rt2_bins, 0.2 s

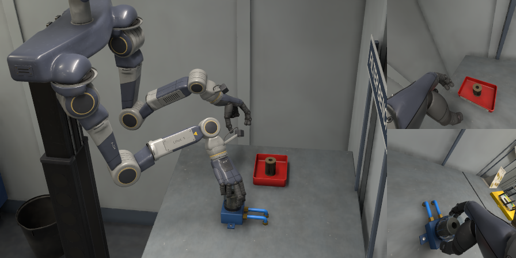R 487 -59 941, -1 0 -100, 66 -75 -1, 66, tips 15 6 124, 24 87 126, 6 88 126, -10 40 66, -21 39 60. L 470 230 1036, 28 -23 -93, -63 -78 0, 65, tips 15 -7 125, 24 -86 126, 6 -87 126, -10 -41 65, -22 -39 60. Base. Camera 700 -1375 2014, -21 83 -52, 98 21 -5

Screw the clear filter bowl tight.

0 128 128 128 128 127 214 79 128 128 128 128 128 128 128 128 128 128 128 128 128 128 128 128 128 128 128 128 128 81 128 128 128 128 128 128 128 128 128 128 128 128 128 128 128 128 128 128
